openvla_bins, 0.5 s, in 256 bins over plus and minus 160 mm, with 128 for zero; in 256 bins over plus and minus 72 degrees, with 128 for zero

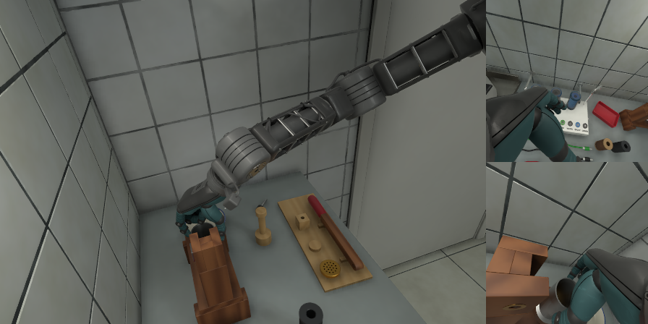R -84 152 648, 11 82 56, -97 -5 25, 39, tips 15 10 124, 15 83 125, 6 43 70, -10 41 62. L 218 197 146, -2 25 97, 71 -68 19, 96, tips 15 12 123, 21 -106 124, 4 -106 125, -13 -107 122. Base. Camera 648, -10 -83 -55

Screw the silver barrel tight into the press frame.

127 128 128 119 57 81 102 128 128 128 128 128 128 128 128 129 128 128 129 128 128 128 128 128 128 255 128 128 128 128 128 128 128 128 128 128 128 128 128 128 128
